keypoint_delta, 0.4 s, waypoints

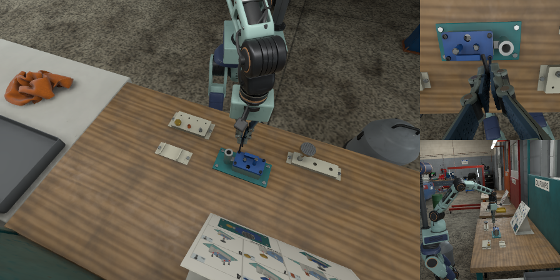R 102 526 330, 1 100 0, -99 1 13, 4. Base. Camera 681, 1 85 52, 100 -1 0

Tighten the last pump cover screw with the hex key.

R500505501496501505505501493
